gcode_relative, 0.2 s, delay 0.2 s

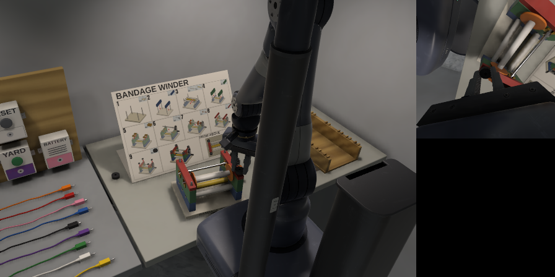R 279 -32 136, 1 0 -100, 77 64 0, 24. Base. Camera -409 462 851, 71 -39 -59, -46 -89 4

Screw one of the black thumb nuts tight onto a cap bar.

G91 G1 X-0.1 Y0.0 Z0.0 A0.0 B-0.3 C-25.0 S20.3
